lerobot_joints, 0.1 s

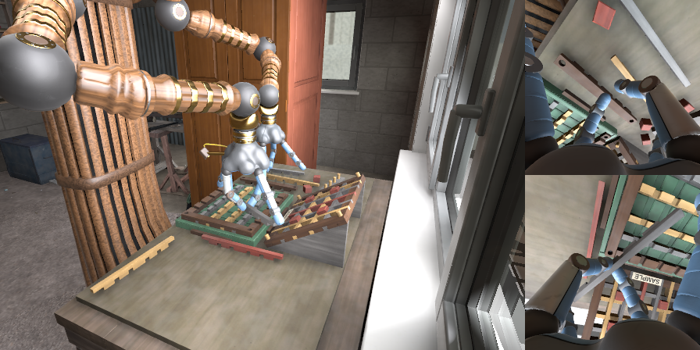R joints 53 72 -111 117 63 -81 13, 548 -187 133, 0 0 -100, 55 84 0, 5, tips 0 -12 178, 139 0 162, 0 12 178, -140 0 163. L joints 60 76 -125 123 57 -70 -19, 472 235 83, 0 -1 -100, 5 100 -1, 17, tips 0 18 179, 144 0 160, 0 -18 179, -145 0 159. Torso joints 458. Base. Camera 845 -893 531, -31 87 -38, 94 33 -1
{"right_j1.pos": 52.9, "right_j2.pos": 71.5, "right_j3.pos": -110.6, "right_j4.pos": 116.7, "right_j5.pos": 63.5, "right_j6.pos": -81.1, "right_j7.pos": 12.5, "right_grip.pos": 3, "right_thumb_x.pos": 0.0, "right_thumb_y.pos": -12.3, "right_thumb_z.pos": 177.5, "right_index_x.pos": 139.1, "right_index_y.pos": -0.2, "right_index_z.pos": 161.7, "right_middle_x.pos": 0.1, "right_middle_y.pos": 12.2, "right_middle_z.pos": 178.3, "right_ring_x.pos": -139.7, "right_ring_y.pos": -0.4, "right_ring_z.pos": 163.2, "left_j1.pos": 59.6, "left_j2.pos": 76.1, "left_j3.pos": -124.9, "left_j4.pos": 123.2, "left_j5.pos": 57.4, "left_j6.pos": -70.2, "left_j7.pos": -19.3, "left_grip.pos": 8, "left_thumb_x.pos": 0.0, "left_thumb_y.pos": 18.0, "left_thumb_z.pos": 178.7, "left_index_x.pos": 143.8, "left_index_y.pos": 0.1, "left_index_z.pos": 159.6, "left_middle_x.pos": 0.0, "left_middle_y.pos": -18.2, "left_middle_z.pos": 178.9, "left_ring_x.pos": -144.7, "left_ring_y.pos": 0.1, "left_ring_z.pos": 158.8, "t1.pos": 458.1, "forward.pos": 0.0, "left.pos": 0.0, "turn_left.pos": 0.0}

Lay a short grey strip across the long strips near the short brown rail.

{"right_j1.pos": 49.8, "right_j2.pos": 71.0, "right_j3.pos": -112.4, "right_j4.pos": 120.9, "right_j5.pos": 61.6, "right_j6.pos": -82.1, "right_j7.pos": 11.2, "right_grip.pos": 0, "right_thumb_x.pos": 0.0, "right_thumb_y.pos": 10.5, "right_thumb_z.pos": 161.5, "right_index_x.pos": 139.5, "right_index_y.pos": -0.2, "right_index_z.pos": 161.4, "right_middle_x.pos": 0.1, "right_middle_y.pos": -22.4, "right_middle_z.pos": 151.7, "right_ring_x.pos": -140.9, "right_ring_y.pos": -0.4, "right_ring_z.pos": 162.2, "left_j1.pos": 64.6, "left_j2.pos": 78.8, "left_j3.pos": -126.1, "left_j4.pos": 122.3, "left_j5.pos": 58.9, "left_j6.pos": -67.4, "left_j7.pos": -24.8, "left_grip.pos": 8, "left_thumb_x.pos": 0.0, "left_thumb_y.pos": 18.6, "left_thumb_z.pos": 178.7, "left_index_x.pos": 147.1, "left_index_y.pos": 0.1, "left_index_z.pos": 156.3, "left_middle_x.pos": 0.0, "left_middle_y.pos": -18.7, "left_middle_z.pos": 178.9, "left_ring_x.pos": -146.4, "left_ring_y.pos": 0.1, "left_ring_z.pos": 157.6, "t1.pos": 458.0, "forward.pos": 0.0, "left.pos": 0.0, "turn_left.pos": 0.0}
